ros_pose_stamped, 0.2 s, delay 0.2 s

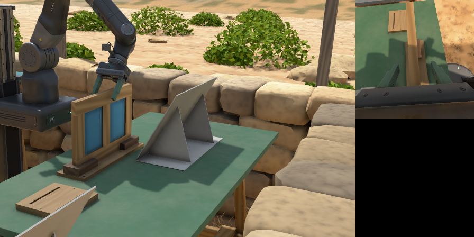R 432 -108 240, 0 -63 -77, -100 0 0, 70. Base. Camera 1304 -1474 615, -38 88 -27, 91 41 4
pose: {position: {x: 0.4317, y: -0.1078, z: 0.2395}, orientation: {x: 0.666, y: -0.666, z: 0.237, w: 0.238}}
gripper: {position: 0.0701}
base: {forward: 0.0000, left: 0.0000, turn_left: 0.000}

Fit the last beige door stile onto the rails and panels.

pose: {position: {x: 0.4319, y: -0.0976, z: 0.3067}, orientation: {x: 0.666, y: -0.666, z: 0.238, w: 0.237}}
base: {forward: -0.0001, left: 0.0000, turn_left: 0.000}
